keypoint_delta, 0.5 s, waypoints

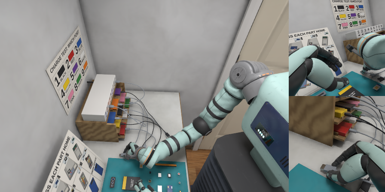R -96 855 434, -61 79 -7, -2 7 100, 4, tips 13 27 104, 13 50 105, 6 37 53. L 4 732 244, -16 69 70, 84 47 -26, 26, tips 13 -20 104, 18 -58 105, 4 -58 105. Base. Camera 875, 0 71 70, 100 0 0

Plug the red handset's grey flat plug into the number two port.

R502490503500500502500500494t501505499i501495499m500500503 L500500499504502499496497501t500500500i500500500m500501500 B500500500
